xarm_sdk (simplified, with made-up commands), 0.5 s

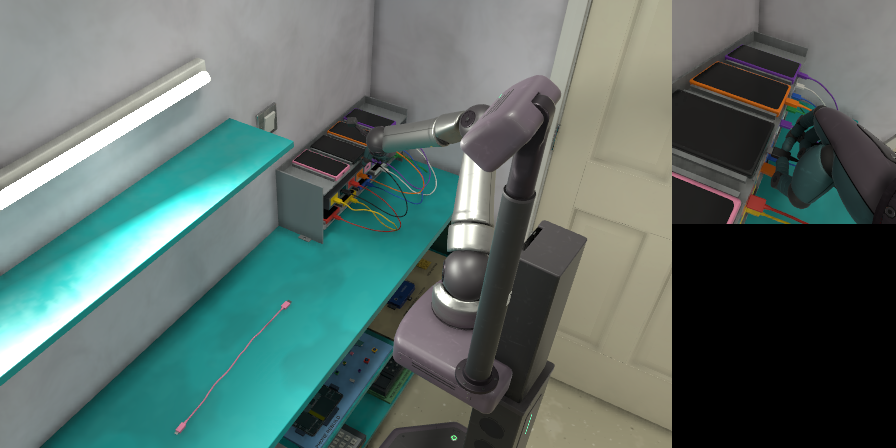R 607 -398 989, 43 1 -90, 9 -100 3, 2, tips 18 34 106, 18 58 108, 6 45 63, -10 43 56, -22 42 51. Base. Camera -342 1022 2165, 46 -61 -64, -79 -61 1
arm.set_servo_cartesian([607.5, -398.2, 989.1, 178.1, -25.2, 6.0])
arm.set_gripper_position(19)
arm.move_thumb(18.0, 34.2, 106.1)
arm.move_index(18.4, 57.6, 107.8)
arm.move_middle(6.3, 45.0, 62.7)
arm.move_ring(-10.3, 42.6, 56.2)
arm.move_little(-21.9, 41.6, 51.1)
base.move(0.0, 0.0, 0.0)

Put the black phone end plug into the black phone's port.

arm.set_servo_cartesian([615.6, -396.5, 989.4, 177.5, -24.8, 6.0])
arm.set_gripper_position(0)
arm.move_thumb(18.6, 39.5, 103.7)
arm.move_index(19.5, 51.6, 104.9)
arm.move_middle(6.3, 44.8, 63.3)
arm.move_ring(-10.6, 42.1, 56.0)
arm.move_little(-21.5, 41.6, 50.9)
